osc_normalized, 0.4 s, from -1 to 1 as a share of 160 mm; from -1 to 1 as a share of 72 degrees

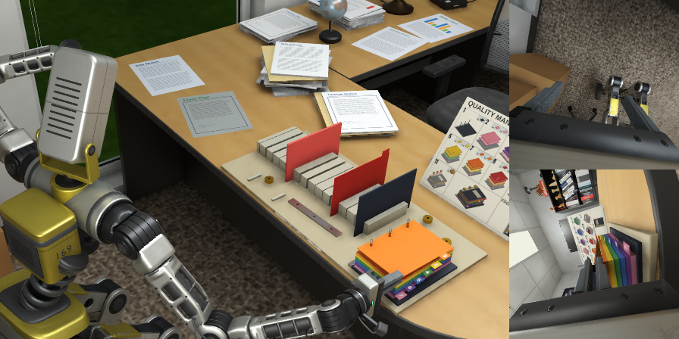R 439 -704 823, 97 -22 -1, -1 1 -100, 8. L 309 331 919, 0 0 -100, 0 -100 0, 110. Base. Camera -665 -1153 1972, 62 51 -59, 65 -76 2

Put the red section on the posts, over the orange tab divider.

[-0.180, 0.093, 0.134, -0.037, 0.028, 0.010, 0.60, 0.000, 0.000, 0.000, 0.000, 0.000, 0.000, -1.00, 0.000, 0.000, 0.000]
